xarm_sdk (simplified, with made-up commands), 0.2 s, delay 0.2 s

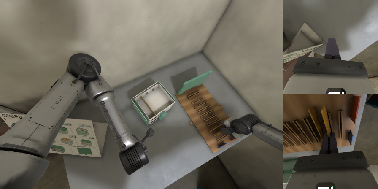R 467 -396 67, 0 -1 -100, -73 -68 0, 2. L 223 70 199, 15 19 -97, -60 -77 -24, 0. Base. Head 17 66. Camera 217 18 816, 39 12 -91, 30 -95 0
right.set_servo_cartesian([466.7, -396.4, 67.1, 179.8, -0.3, -47.2])
right.set_gripper_position(19)
left.set_servo_cartesian([223.0, 69.8, 198.8, -165.9, -0.3, -38.0])
left.set_gripper_position(0)
base.move(0.0, 0.0, 0.0)
head.move(17.3, 65.8)

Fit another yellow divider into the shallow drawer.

right.set_servo_cartesian([469.3, -364.1, 154.1, 179.9, -0.1, -57.4])
right.set_gripper_position(2)
left.set_servo_cartesian([223.1, 69.7, 198.8, -165.9, -0.3, -38.0])
